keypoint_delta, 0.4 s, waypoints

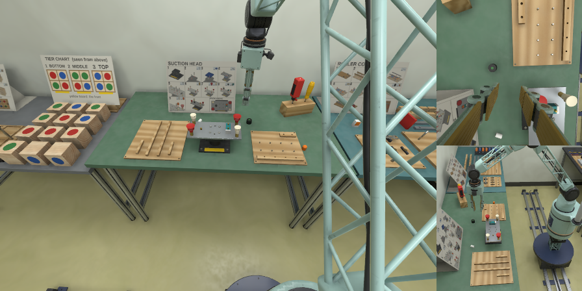R 140 478 787, -1 100 -1, -22 -2 -98, 48. Camera 674, 0 72 69, 100 0 0

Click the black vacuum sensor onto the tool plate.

R545570554503499504502501504
